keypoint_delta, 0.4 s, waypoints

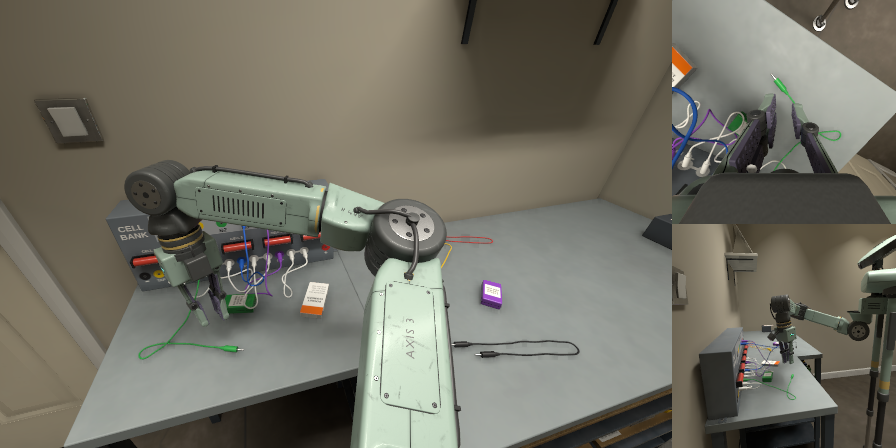R -235 417 361, 10 99 -10, -72 0 -70, 20. Base. Camera 518, 0 53 85, 100 0 0

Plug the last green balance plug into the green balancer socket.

R509519482477501528513501507 B500500500
